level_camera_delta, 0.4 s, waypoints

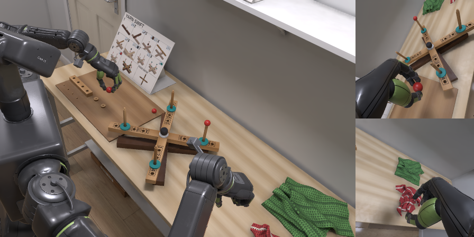R 200 703 458, -1 100 0, 91 1 42, 22, tips 15 21 124, 15 73 125, 7 44 74, -9 40 66, -21 39 59. L -208 773 998, -2 100 2, -100 -2 -3, 17, tips 14 -30 124, 24 -62 126, 6 -62 125, -10 -43 56, -22 -42 51. Base. Camera 1023, 6 67 74, 100 -9 0

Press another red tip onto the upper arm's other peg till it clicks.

R500500500500500500499t501500500i500500500m500500500r500500500l500500499 L543512464500532500486t502489497i499507498m500503499r500500500l500500500 B500500500
